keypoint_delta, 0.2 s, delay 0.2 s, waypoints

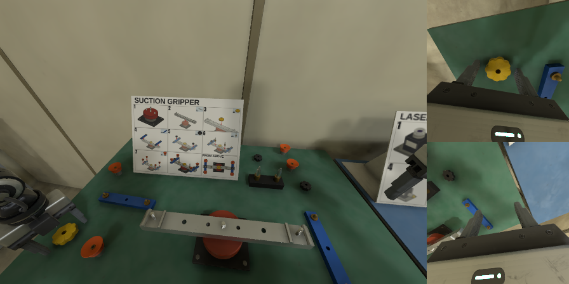R 435 283 165, 0 100 0, 92 0 -40, 70. L -406 434 155, -1 100 0, 47 0 88, 75. Base. Head 5 38. Camera 454, 0 61 79, 100 0 0

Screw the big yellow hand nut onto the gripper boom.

R499500500501500502500501499 L500500500500500500500500500 B500500500
